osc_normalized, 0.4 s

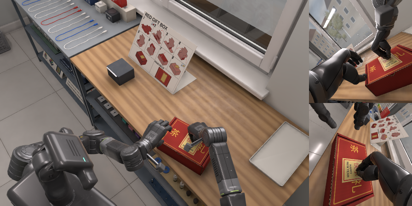R 561 -144 99, 9 -4 -100, 48 88 1, 0, tips 14 42 124, 21 49 125, 4 49 124, -13 51 122, -28 53 109. L 471 -46 170, 57 2 -82, -82 -3 -57, 41, tips 15 -19 124, 21 -75 126, 4 -75 125, -13 -75 122, -28 -77 110. Base. Camera -23 -358 1115, 50 37 -78, 59 -81 -1

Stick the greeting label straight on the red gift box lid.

[0.001, 0.000, 0.046, 0.000, 0.000, 0.000, 1.00, 0.001, -0.003, 0.003, 0.004, 0.002, 0.003, 0.003, 0.012, 0.009, 0.000, 0.000, 0.000, 0.000, 0.000, 0.000, -0.001, 0.282, 0.138, 0.000, -0.146, -0.014, -0.17, -0.001, 0.033, 0.000, 0.000, -0.037, 0.000, 0.000, -0.038, 0.000, 0.000, -0.037, 0.000, 0.006, -0.026, 0.001, 0.000, 0.000, 0.000]
